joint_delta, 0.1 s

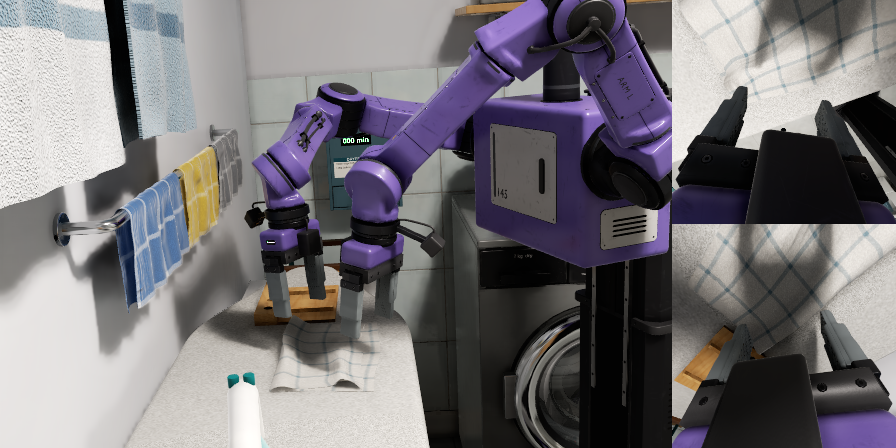R joints 106 14 70 78 -39 -92 -40, 533 -9 213, -5 6 -100, 82 57 -1, 80. L joints 147 15 26 113 -22 -45 -3, 470 123 215, 9 -11 -99, -82 -58 -1, 80. Torso joints 733. Base. Camera 852 1120 612, -32 -92 -23, -94 34 -7

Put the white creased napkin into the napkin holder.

R473466524435509462402500 L524456492519522550578500 B500500500
